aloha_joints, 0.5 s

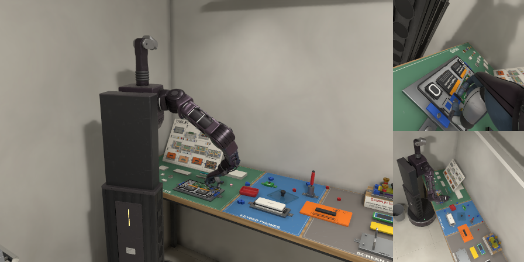R joints -58 52 16 102 103 -52 -106, 138 -334 22, 1 3 -100, 27 96 3, 8, tips 15 24 91, 15 52 92, 6 38 52, -9 36 47, -18 35 42. Torso joints 789. Base. Camera -1352 -612 754, 94 23 -27, 24 -97 1
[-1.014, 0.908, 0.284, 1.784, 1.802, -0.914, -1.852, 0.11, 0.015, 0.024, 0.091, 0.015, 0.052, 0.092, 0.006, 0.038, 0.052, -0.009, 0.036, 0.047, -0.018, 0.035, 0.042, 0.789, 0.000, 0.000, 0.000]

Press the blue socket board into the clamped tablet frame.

[-1.014, 0.875, 0.293, 1.751, 1.810, -0.896, -1.853, 0.00, 0.015, 0.030, 0.088, 0.016, 0.045, 0.089, 0.006, 0.038, 0.053, -0.009, 0.036, 0.046, -0.018, 0.035, 0.042, 0.789, 0.000, 0.000, 0.000]
